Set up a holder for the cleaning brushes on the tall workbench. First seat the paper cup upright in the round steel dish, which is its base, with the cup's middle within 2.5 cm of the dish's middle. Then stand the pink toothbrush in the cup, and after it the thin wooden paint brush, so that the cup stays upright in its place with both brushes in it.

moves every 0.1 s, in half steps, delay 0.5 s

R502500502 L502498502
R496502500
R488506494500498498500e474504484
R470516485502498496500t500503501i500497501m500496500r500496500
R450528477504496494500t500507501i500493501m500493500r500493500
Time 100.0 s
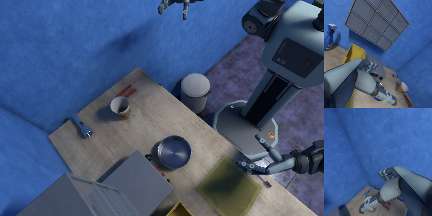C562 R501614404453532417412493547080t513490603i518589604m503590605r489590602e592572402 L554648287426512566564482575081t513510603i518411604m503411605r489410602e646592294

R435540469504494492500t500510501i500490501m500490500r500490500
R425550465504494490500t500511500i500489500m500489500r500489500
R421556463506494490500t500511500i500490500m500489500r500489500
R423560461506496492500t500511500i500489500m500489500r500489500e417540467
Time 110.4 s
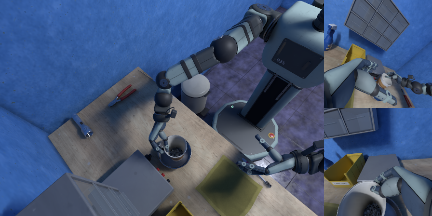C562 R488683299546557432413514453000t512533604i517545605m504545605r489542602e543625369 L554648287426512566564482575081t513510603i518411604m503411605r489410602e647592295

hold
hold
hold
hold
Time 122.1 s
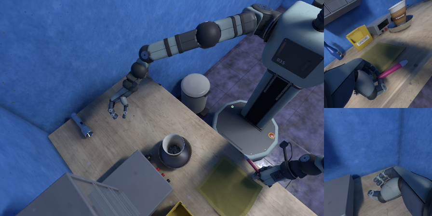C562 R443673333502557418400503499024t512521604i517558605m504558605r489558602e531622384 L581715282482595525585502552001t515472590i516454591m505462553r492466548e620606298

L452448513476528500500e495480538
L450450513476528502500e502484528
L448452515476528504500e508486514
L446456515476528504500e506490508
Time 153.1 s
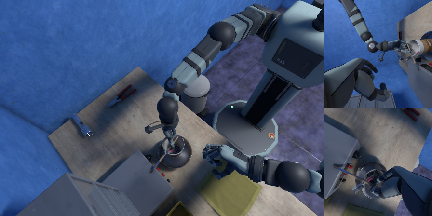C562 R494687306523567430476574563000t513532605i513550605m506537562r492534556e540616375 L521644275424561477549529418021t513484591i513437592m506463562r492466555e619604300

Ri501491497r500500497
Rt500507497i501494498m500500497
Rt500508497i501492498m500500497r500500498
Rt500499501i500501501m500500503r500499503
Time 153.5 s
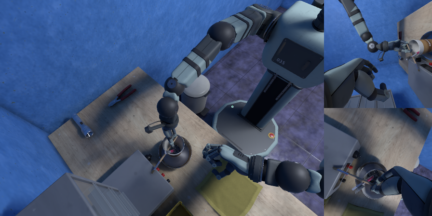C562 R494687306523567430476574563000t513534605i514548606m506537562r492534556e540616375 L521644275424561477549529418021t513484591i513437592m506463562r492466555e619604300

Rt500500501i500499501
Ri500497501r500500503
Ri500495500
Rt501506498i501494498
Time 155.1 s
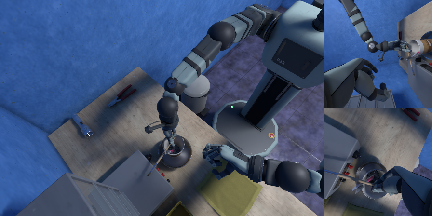C562 R494687306523567430476574563000t510534606i514541605m506538557r492534552e540616375 L521644275424561477549529418021t513484591i513437592m506463562r492466555e619604300

Rt507521493m500500498r500501499
hold
hold
hold
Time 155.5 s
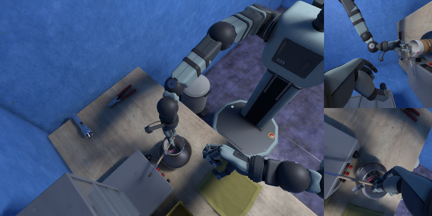C562 R494687306523567430476574563000t509535605i514541605m505539555r492534549e540616375 L521644275424561477549529418021t513484591i513437592m506463562r492466555e619604300

Rt507521493m500499499r500501499
Ri503486494
hold
Rt508522492
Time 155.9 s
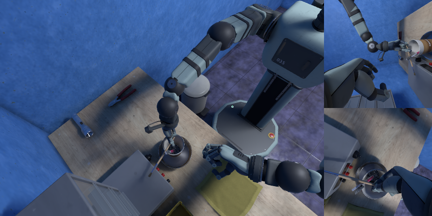C562 R494687306523567430476574563000t509535605i514542605m505539554r492535548e540616375 L521644275424561477549529418021t513484591i513437592m506463562r492466555e619604300

Rt505521493
hold
hold
Rt505520493
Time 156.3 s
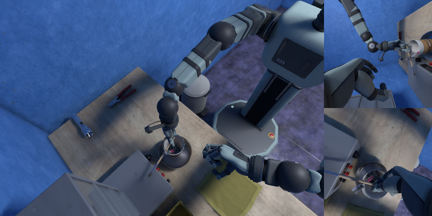C562 R494687306523567430476574563000t510535605i514542605m505538553r492536547e540616375 L521644275424561477549529418021t513484591i513437592m506463562r492466555e619604300

hold
hold
hold
hold
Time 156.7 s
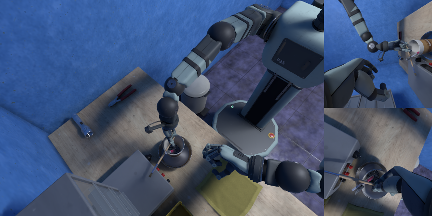C562 R494687306523567430476574563000t509536605i514542605m505538553r492536547e540616375 L521644275424561477549529418021t513484591i513437592m506463562r492466555e619604300

hold
hold
hold
hold
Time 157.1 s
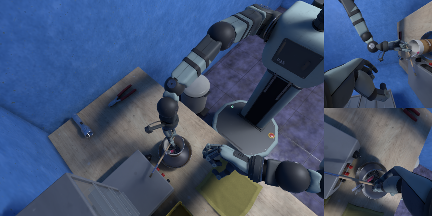C562 R494687306523567430476574563000t509536605i514542605m505538553r492536547e540616375 L521644275424561477549529418021t513484591i513437592m506463562r492466555e619604300

hold
hold
hold
hold
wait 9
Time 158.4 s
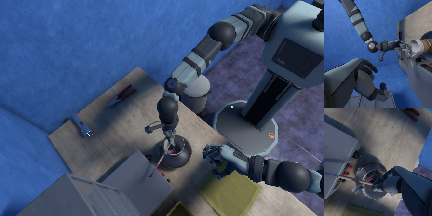C562 R494687306523567430476574563000t509536605i514542605m505538553r492536547e540616375 L521644275424561477549529418021t513484591i513437592m506463562r492466555e619604300

hold
hold
hold
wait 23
R502494504
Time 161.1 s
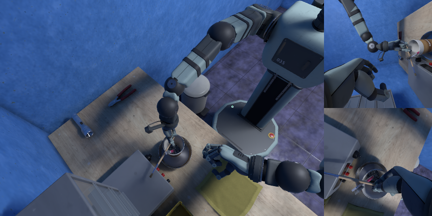C562 R494687306523567430476574563000t509536605i514542605m505538553r492536547e540616375 L521644275424561477549529418021t513484591i513437592m506463562r492466555e619604300

R500490506
R498482508
R496476510
R494472512
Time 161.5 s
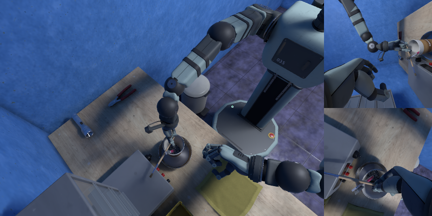C562 R494687306523567430476574563000t509536605i514542605m505538553r492536547e540616375 L521644275424561477549529418021t513484591i513437592m506463562r492466555e619604300

R494474512
R496480510
R500488506
R502494504
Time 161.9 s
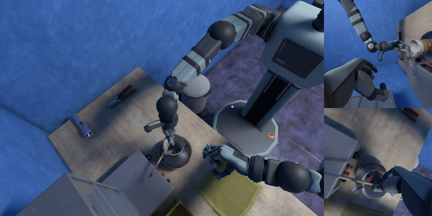C562 R494685307523567430476574563000t509536605i514542605m505538553r492536547e540615376 L521644275424561477549529418021t513484591i513437592m506463562r492466555e619604300

hold
hold
hold
hold
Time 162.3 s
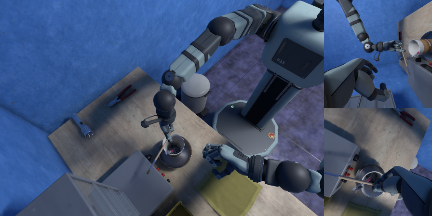C562 R492680309523567430476574563000t509536605i514542605m505538553r492536547e540613377 L521644276424561477549529418021t513484591i513437592m506463562r492466555e619604300

hold
R500500512500498502500
R496500524504496506500
R489502542508490512500
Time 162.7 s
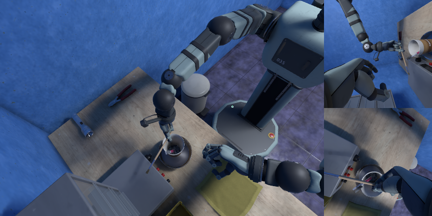C562 R492679309523567430476574563000t509536605i514542605m505538553r492536547e540613378 L521644275424561477549529418021t513484591i513437592m506463562r492466555e619604300

R485508560512484516500
R479514574514480520500
R475518584516478522500e528486486
R476522586516476524500
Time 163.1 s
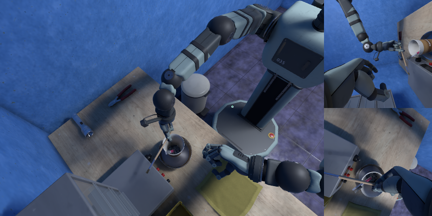C562 R492680310523568430476574563000t509536605i514542605m505538553r492536547e540612378 L521644275424561477549529418021t513484591i513437592m506463562r492466555e619604300

R476524586514476526500
R476526586510476528500
R475528584508476528500
R477530584508476526500
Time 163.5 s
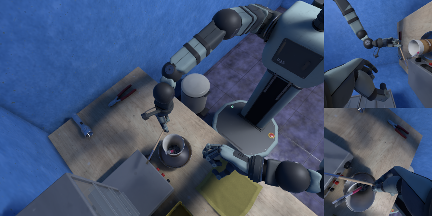C562 R489681319523574437464567565000t509536605i514542605m505538553r492536547e544606378 L521644275424561477549529418021t513484591i513437592m506463562r492466555e619604300

R477532582506476526500
R475534582502476528500e490508502
R477534580502474528500e472500518
R477536580500474526500e462506523
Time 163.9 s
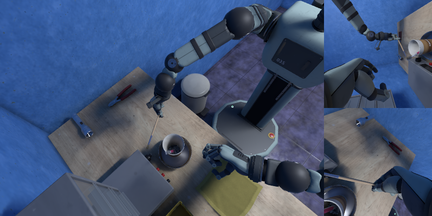C562 R482688341517585450439549562000t509536605i514542605m505538553r492536547e552603373 L521644275424561477549529418021t513484591i513437592m506463562r492466555e619604300

R479538580498474526500
R479538578496474526500
R479538576496472526500
R479540572494474524500
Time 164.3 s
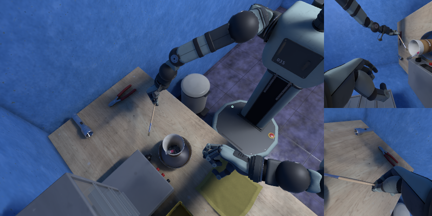C562 R477695359508589456420532551000t509536605i514542605m505538553r492536547e553605371 L521644275424561477548529418021t513484591i513437592m506463562r492466555e619604300

R481538566492476522500
R485534554494480518500
R491532540496484514500
R496528522496492508500
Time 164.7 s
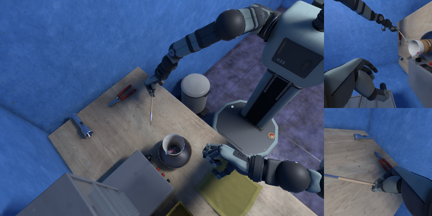C562 R472702374500590456408518536000t509536605i514542605m505538553r492536547e544607377 L521644276424561477548529417021t513484591i513437592m506463562r492466555e619604300

R500524508
R502522500
R504518500500498500500
R504512500
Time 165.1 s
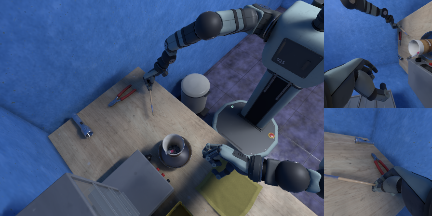C562 R467712390493587451401501517000t508536605i514542605m505538553r492536547e530616388 L521644276424561477549529417021t513484591i513437592m506463562r492466555e619604300

R502506500500500500500
R502502500
hold
hold
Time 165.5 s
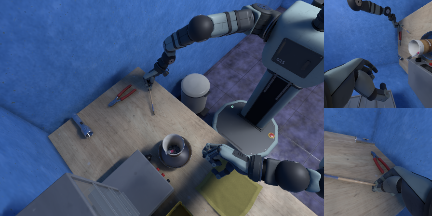C562 R466718393491586450401498513000t508537605i514542605m505538553r492536547e526622392 L521644276424561477549529418021t513484591i513437592m506463562r492466555e619604300

R502500500
R502498500t504515496i502489496
Rt502505499i501496499
Rt501500500i500501500
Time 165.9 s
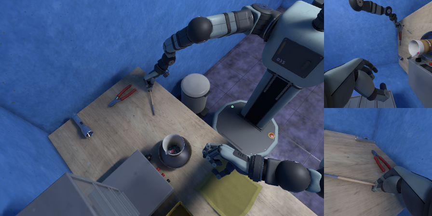C562 R466719393491586449401497513000t509536605i514542605m505538553r492536547e525624392 L521643276424561477549529417021t513484591i513437592m506463562r492466555e619604300

Rt501500500
Rt500500499i499501500
Rt500499500
Rt500498500i499504500
Rt502493499i499509499m500500503r500499502
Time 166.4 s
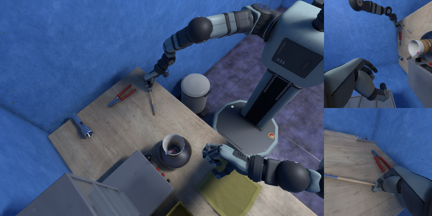C562 R466719393491586450401498513000t509535605i514543605m505538553r492536547e525623392 L521644276424561477549529418021t513484591i513437592m506463562r492466555e619604300

R504500500t504489499i498516499m500500505r500499504
Rt505486498r500500505
Rt504486498m500499506r500499505
Rt501495500i500502501r500499504
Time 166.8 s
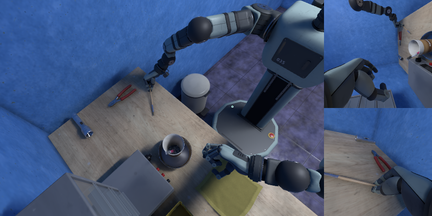C562 R466719393491586450401498513000t508534605i514543605m505538553r492536547e525623392 L521644276424561477549529418021t513484591i513437592m506463562r492466555e619604300

R502496500t499500501i500499501r500499503
R502492500t499503501m500500502
R502486500t499503501i500498500r500500501
R504476496t500502500r500500501
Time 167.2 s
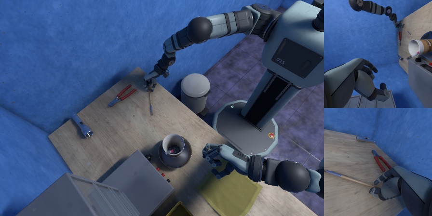C562 R466720393492586450401498513008t512525604i513555605m505538557r492535550e525623392 L521644276424561477549529418021t513484591i513437592m506463562r492466555e619604300

R506468490e514482486
R506462484
R506464482
R506472484
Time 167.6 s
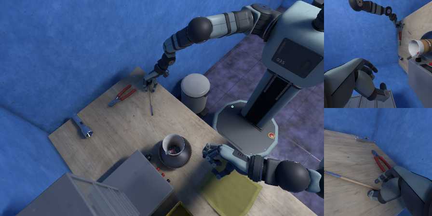C562 R466719393492586450401498513014t513520604i512557605m505537561r492534554e525623392 L521644276424561477549529418021t513484591i513437592m506463562r492466555e619604300

R506482488
hold
hold
R502498500
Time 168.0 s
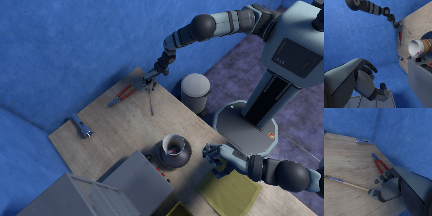C562 R466713391492586449401498513011t513522604i513556605m505537562r492534555e528619390 L521644276424561477549529417021t513484591i513437592m506463562r492466555e619604300

hold
hold
hold
hold
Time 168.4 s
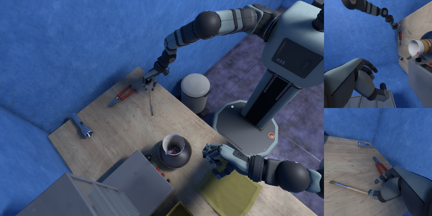C562 R467709388492586449401498513011t513522604i513556605m505537562r492534555e530615388 L521644276424561477549529418021t513484591i513437592m506463562r492466555e619604300

R502496500
hold
R502498500
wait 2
Rt500499500i500502500
Rt500492502i500510502
Rt500481502i500521501
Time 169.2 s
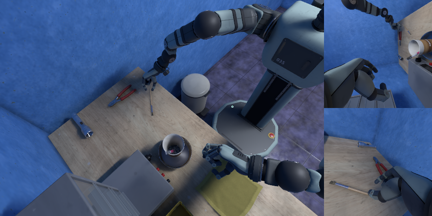C562 R467709388492586449401498513011t513522604i513556605m505537562r492534555e531615388 L521644276424561477549529418021t513484591i513437592m506463562r492466555e619604300

Rt500472500i500528499
Rt500474497i500523497
hold
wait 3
R502496498502500500500
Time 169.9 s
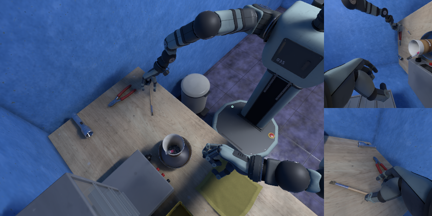C562 R467709388492586449401498513037t513506607i512576607m505537562r492534555e531615388 L521644276424561477549529418021t513484591i513437592m506463562r492466555e619604300

R502496496506498500500t500506501i500499500
R502496494510496500500t500509500i500496501
R502494492514496500500t500512496i500493501
R502492488520496498500t500512490i500490496
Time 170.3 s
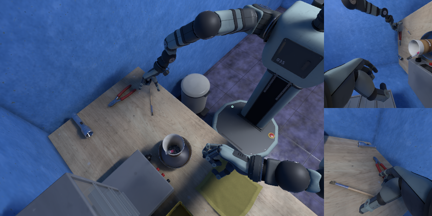C562 R467709388492586449401498513060t512490603i512589604m505537562r492534555e531615388 L521644276424561477549529418021t513484591i513437592m506463562r492466555e619604300

R502492484524494498500t500511487i500489491
R502492482526492498500t500510490i500490487
R502492482528492498500t501510495i501491490
R502492482528494500500t501511498i501491495
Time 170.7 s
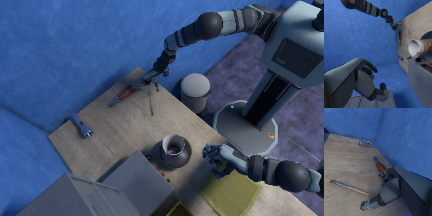C562 R467709387493589454401498511053t513496604i512586604m505537562r492534555e532615386 L521644276424561477549529418021t513484591i513437592m506463562r492466555e619604300

R502494482528494500500t501506499i501490498
R502494482528492500500i501490500
R502494482528492500500i501495500
R504496484528492500500i501496500
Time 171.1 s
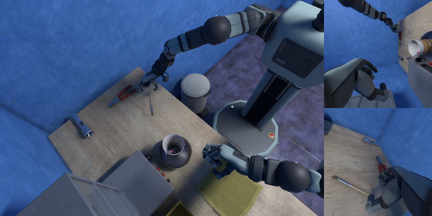C562 R467708385497595468400498506033t513509592i513573597m505537562r492534555e537614380 L521644276424561477549529418021t513484591i513437592m506463562r492466555e619604300

R504496484526492502500i500498500
R504502484524492502500t500502500
R506512486522494502500t500501500e510516486
R508522490516496502500t500503500i500497499m500500499r500500499e498512496
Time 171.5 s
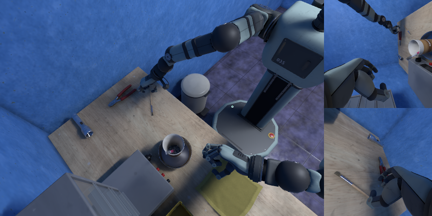C562 R466707381499599489400499500019t514518590i514561591m505537562r492534555e544615372 L521644276424561477549529418021t513484591i513437592m506463562r492466555e619604300

R506528492510498500500t500501500i500499500m500500501r499500500e490512502
R506532496e486510506
R506530498t500502500i500501500m500500501r500500501e484510508
R506522500i500501500e488512504
